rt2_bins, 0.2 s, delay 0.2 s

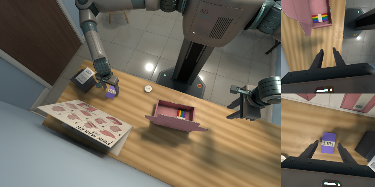R 508 -455 876, 9 0 -100, -4 -100 0, 85. L 478 211 1068, -1 1 -100, -99 -12 0, 40. Base. Camera 794 -88 1753, -35 -18 -92, -37 93 -5

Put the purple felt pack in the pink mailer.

0 128 128 127 128 128 128 86 128 128 128 128 128 128 175 128 128 128
